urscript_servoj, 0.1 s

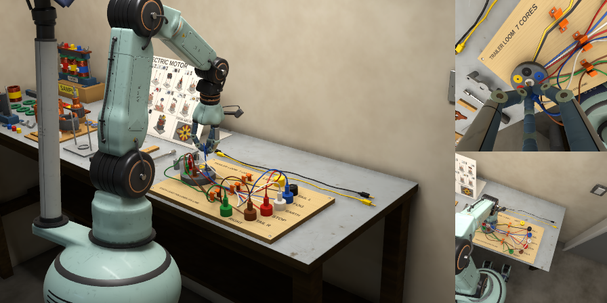R joints -1 1 121 10 50 164, 355 38 121, -1 14 -99, -98 -18 -2, 4, tips 0 -6 145, 11 5 146, -12 3 146. Torso joints 241. Base. Camera -943 -977 782, 75 54 -38, 57 -82 -5
servoj([-0.0122, 0.0115, 2.1073, 0.1781, 0.8709, 2.8548])
rq_move(247)
set_thumb([0.000, -0.006, 0.145])
set_index([0.011, 0.005, 0.146])
set_middle([-0.012, 0.003, 0.146])
set_torso([0.241])
set_base([0.000, 0.000, 0.0000])

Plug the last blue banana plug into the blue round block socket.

servoj([-0.1564, 0.1951, 1.8937, -0.0849, 1.1935, 2.8623])
rq_move(255)
set_thumb([0.000, 0.002, 0.140])
set_index([-0.003, -0.002, 0.138])
set_middle([0.004, -0.002, 0.138])
set_base([0.000, 0.000, -0.0001])
